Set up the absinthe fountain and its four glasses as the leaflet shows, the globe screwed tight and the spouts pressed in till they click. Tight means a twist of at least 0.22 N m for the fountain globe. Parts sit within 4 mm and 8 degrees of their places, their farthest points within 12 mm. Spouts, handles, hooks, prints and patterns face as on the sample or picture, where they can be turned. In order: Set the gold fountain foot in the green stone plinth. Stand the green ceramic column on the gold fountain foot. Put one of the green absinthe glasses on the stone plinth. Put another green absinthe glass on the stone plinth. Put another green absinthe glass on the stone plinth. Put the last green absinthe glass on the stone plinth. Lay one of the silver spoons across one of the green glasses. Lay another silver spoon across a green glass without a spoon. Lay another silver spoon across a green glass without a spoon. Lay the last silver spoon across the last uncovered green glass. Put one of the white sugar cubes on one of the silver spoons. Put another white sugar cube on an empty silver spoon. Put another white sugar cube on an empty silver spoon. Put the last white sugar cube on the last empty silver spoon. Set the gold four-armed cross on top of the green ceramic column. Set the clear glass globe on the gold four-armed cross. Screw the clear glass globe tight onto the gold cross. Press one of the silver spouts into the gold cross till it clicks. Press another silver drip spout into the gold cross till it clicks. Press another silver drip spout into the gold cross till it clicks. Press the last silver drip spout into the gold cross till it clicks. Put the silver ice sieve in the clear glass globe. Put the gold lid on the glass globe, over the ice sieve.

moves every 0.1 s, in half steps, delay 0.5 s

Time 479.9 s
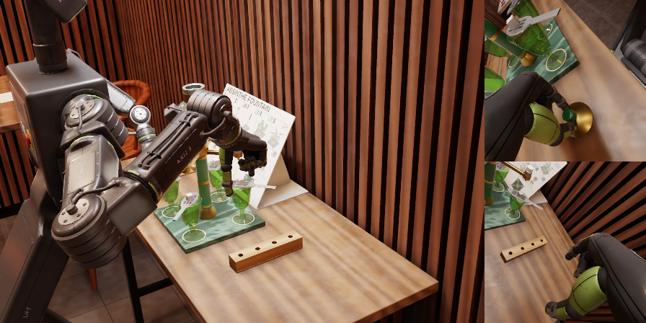C525 R491633504500600500551500586050t515503624i515591625m506543574r490540566l479539559e436611429 L416705646500600500450500587006t515468624i516438625m507455563r490458556l478458551e349610678

L518412481
L526394475
L530382473
L531376471
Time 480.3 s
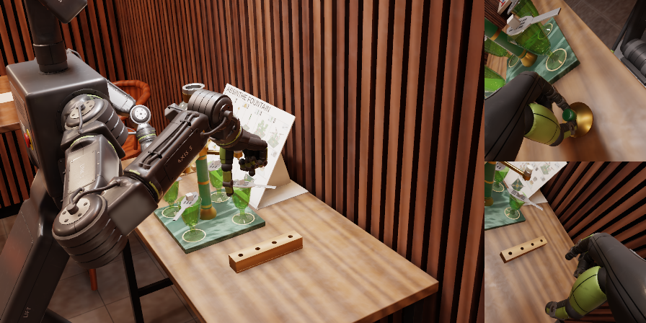C525 R491633505500600500551500586050t515503624i515591625m506543574r490540566l479539559e436611429 L417700645500600500451500587006t515468624i516438625m507455563r490458556l478458551e348609678

Re500498500 L532378470e512474504
L532378470e525472507
Re503506503 L535378469e534472509
R499500502 L537380468e544472510
